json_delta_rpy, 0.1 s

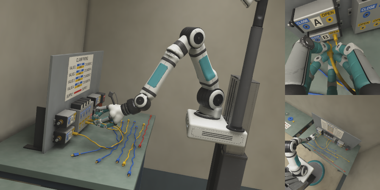R 616 244 135, 85 0 -53, -50 -35 -79, 6, tips 0 -21 143, 10 -4 144, 4 4 142, -5 4 142, -10 -4 144. Base. Camera 285 1620 565, 9 -98 -19, -98 -12 15

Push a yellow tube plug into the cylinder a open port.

{"arm": {"position": {"x": 14.4, "y": -2.2, "z": -3.4}, "rotation": {"roll": 3.2, "pitch": -4.4, "yaw": -2.8}, "grip": 0.13}}
